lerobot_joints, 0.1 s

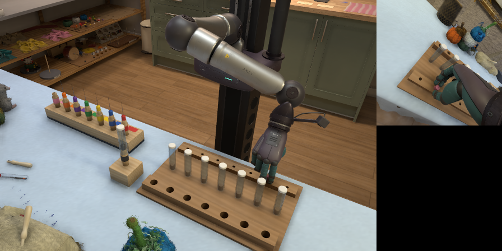R joints -10 76 72 98 -116 78 105, 426 418 38, 0 0 -100, 99 16 0, 15, tips 15 30 125, 24 59 126, 6 61 125, -10 41 66, -22 39 60. Torso joints 760. Base. Camera 1062 639 666, -63 -52 -58, -64 77 1
{"j1.pos": -10.5, "j2.pos": 75.9, "j3.pos": 72.1, "j4.pos": 97.7, "j5.pos": -115.8, "j6.pos": 77.6, "j7.pos": 105.5, "grip.pos": 16, "thumb_x.pos": 15.4, "thumb_y.pos": 30.2, "thumb_z.pos": 124.5, "index_x.pos": 23.9, "index_y.pos": 58.9, "index_z.pos": 125.8, "middle_x.pos": 6.0, "middle_y.pos": 61.5, "middle_z.pos": 125.3, "ring_x.pos": -9.8, "ring_y.pos": 40.7, "ring_z.pos": 65.6, "little_x.pos": -21.7, "little_y.pos": 39.3, "little_z.pos": 59.7, "t1.pos": 760.4, "forward.pos": 0.0, "left.pos": 0.0, "turn_left.pos": 0.0}

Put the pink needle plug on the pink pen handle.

{"j1.pos": -10.5, "j2.pos": 75.9, "j3.pos": 72.1, "j4.pos": 97.8, "j5.pos": -115.9, "j6.pos": 77.6, "j7.pos": 105.5, "grip.pos": 6, "thumb_x.pos": 15.4, "thumb_y.pos": 35.2, "thumb_z.pos": 124.5, "index_x.pos": 23.8, "index_y.pos": 52.9, "index_z.pos": 125.8, "middle_x.pos": 6.0, "middle_y.pos": 56.5, "middle_z.pos": 125.2, "ring_x.pos": -9.8, "ring_y.pos": 40.7, "ring_z.pos": 65.6, "little_x.pos": -21.3, "little_y.pos": 38.8, "little_z.pos": 59.2, "t1.pos": 760.5, "forward.pos": 0.1, "left.pos": 0.2, "turn_left.pos": 0.0}
